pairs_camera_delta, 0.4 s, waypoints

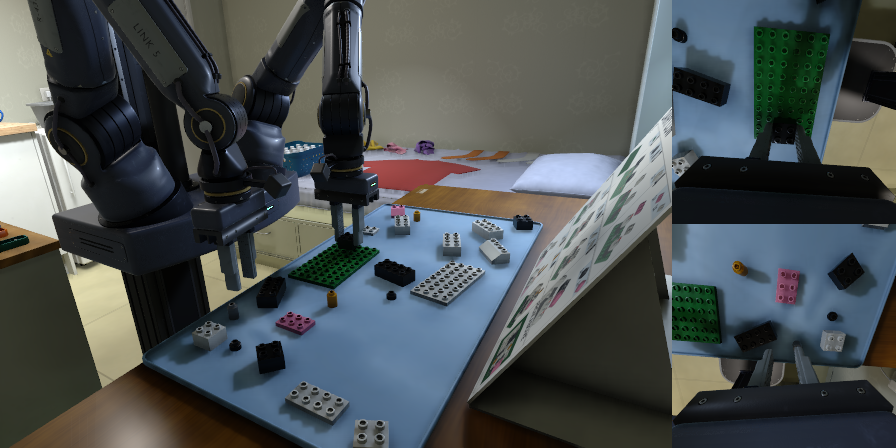R -140 77 639, 7 94 34, -39 34 -85, 30. L 24 23 814, 6 94 35, -83 -14 53, 30. Base. Camera 346, -7 -94 -34

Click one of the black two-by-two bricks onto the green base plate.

R: position x=-16 y=+19 z=-11 rotation rx=+0.6 ry=+9.1 rz=+3.3 | L: position x=+0 y=+0 z=+0 grip=-30 | base forward=+0 left=+0 turn_left=+0.0
